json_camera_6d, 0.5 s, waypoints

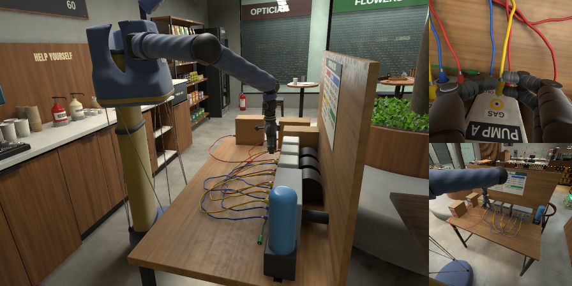R 314 50 1428, 11 95 30, 23 -32 92, 6, tips 0 -15 158, 15 12 159, -15 14 159. Base. Camera 637, -5 -94 -34
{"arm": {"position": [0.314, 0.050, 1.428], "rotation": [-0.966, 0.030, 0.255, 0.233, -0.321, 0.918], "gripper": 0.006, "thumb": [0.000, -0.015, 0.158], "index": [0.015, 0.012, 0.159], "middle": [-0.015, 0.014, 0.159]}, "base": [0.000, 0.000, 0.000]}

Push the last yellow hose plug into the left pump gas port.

{"arm": {"position": [0.316, 0.052, 1.428], "rotation": [-0.965, 0.035, 0.259, 0.235, -0.322, 0.917], "gripper": 0.000, "thumb": [0.000, 0.003, 0.146], "index": [0.015, -0.004, 0.150], "middle": [-0.015, -0.001, 0.151]}, "base": [0.000, 0.000, 0.000]}
